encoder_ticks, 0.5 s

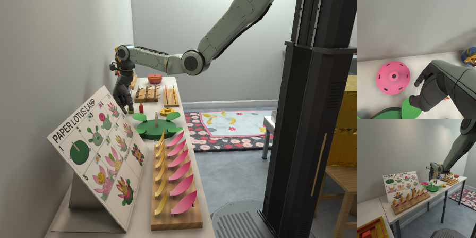R joints 38 36 63 2 -93 15, 580 -341 74, -28 46 -84, 54 -65 -53, 16, tips 19 32 148, 20 81 150, 8 52 89, -13 49 79. Torso joints 650. Base. Camera 572 877 517, -18 -91 -38, -98 20 0
2482,2457,2761,2076,989,2219,16,19,32,148,20,81,150,8,52,89,-13,49,79,650,0,0,2048

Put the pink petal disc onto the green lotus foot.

2478,2430,2801,2103,1024,2172,16,20,31,148,20,81,150,8,52,89,-13,49,79,650,0,0,2048
